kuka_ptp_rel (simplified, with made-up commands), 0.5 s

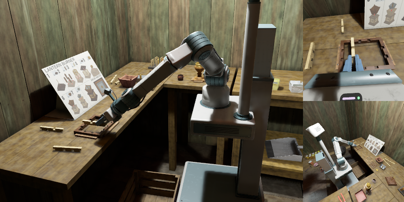R joints -82 53 -48 103 139 -11 102, 580 362 52, 77 -8 -63, -11 -99 0, 10. Torso joints 404. Base. Camera 39 1432 637, 24 -89 -38, -97 -24 -4

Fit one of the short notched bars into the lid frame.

PTP_REL {A1 2.07, A2 2.32, A3 1.14, A4 -2.99, A5 0.09, A6 -0.28, A7 0.17}
GRIP(0.0)
